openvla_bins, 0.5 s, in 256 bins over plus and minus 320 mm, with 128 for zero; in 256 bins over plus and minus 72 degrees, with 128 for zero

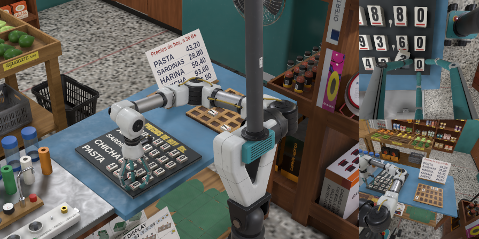R -170 245 2016, -1 82 57, 24 56 -80, 40, tips 0 -27 200, 22 14 200, -23 13 200. Base. Camera 1383, 1 -82 -57

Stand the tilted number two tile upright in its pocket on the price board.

127 118 124 132 126 120 57 128 128 128 128 128 128 128 128 128 128 128 128
